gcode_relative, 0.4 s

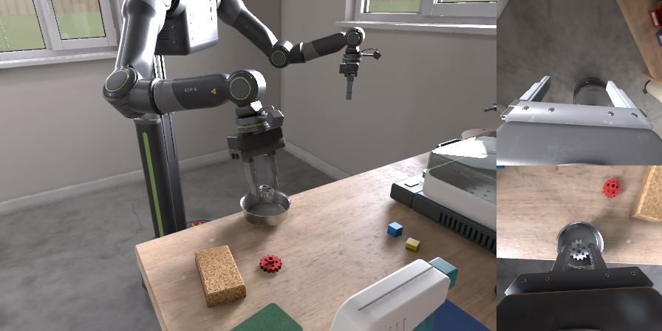R 496 -559 80, 21 -16 -97, -62 -79 0, 37. L 641 234 97, 0 0 -100, 0 -100 0, 110. Camera 659 -1179 431, -28 86 -42, 96 29 -3

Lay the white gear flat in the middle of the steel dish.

T1 G91 G1 X-0.7 Y0.1 Z-6.7 A0.0 B0.0 C0.0 S27.3
T2 G91 G1 X0.1 Y-0.2 Z0.0
